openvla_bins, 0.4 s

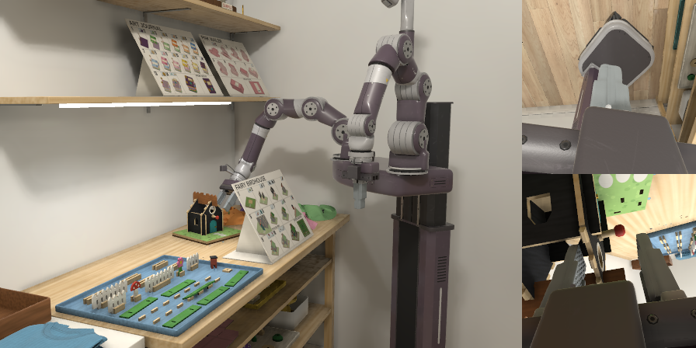R -161 133 2141, -46 78 -43, 74 8 -66, 54. L 282 86 1508, 0 99 14, -76 -9 64, 0. Base. Camera 550, -1 -99 -14

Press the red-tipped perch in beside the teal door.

111 157 113 128 128 128 145 128 128 128 128 128 128 0 128 128 128
